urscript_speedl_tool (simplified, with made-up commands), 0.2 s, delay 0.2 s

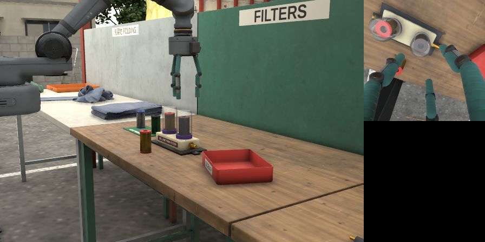R 6 152 1349, 1 100 -1, 99 -1 15, 82. Camera 357, 0 18 98, 100 0 0

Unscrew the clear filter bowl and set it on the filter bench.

speedl(in_tool([0.012, -0.002, 0.012, -0.01, 0.01, 0.28]), a=5)
rq_move(92)
